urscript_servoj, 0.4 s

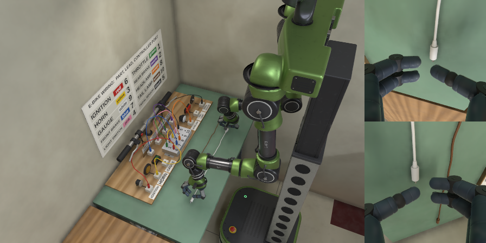R joints -15 -16 101 -8 -110 17, 344 -209 31, 31 -25 -92, 95 8 29, 13, tips 0 -16 129, 12 14 131, -12 14 131. L joints 7 -16 100 -18 -108 -6, 340 315 31, 25 25 -93, -97 8 -24, 13, tips 0 15 130, 12 -14 130, -12 -15 131. Torso joints 766. Base. Camera -56 1001 1390, 35 -60 -72, -90 -44 -7
servoj([-0.2698, -0.2761, 1.7601, -0.1401, -1.9269, 0.2994]) # right
rq_move(229) # right
set_thumb([0.000, -0.016, 0.129]) # right
set_index([0.012, 0.014, 0.131]) # right
set_middle([-0.012, 0.014, 0.131]) # right
servoj([0.1178, -0.2736, 1.7535, -0.3115, -1.8902, -0.1044]) # left
rq_move(229) # left
set_thumb([0.000, 0.015, 0.130]) # left
set_index([0.012, -0.014, 0.130]) # left
set_middle([-0.012, -0.015, 0.131]) # left
set_torso([0.766])
set_base([0.000, 0.000, 0.0000])

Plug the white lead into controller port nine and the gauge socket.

servoj([-0.3030, -0.1618, 1.5384, -0.0853, -1.9700, 0.4418]) # right
set_thumb([0.000, -0.016, 0.130]) # right
set_middle([-0.012, 0.015, 0.131]) # right
servoj([0.0444, -0.1997, 1.5698, -0.3171, -1.9100, 0.0292]) # left
rq_move(230) # left
set_middle([-0.012, -0.014, 0.130]) # left
set_base([0.000, 0.000, 0.0002])
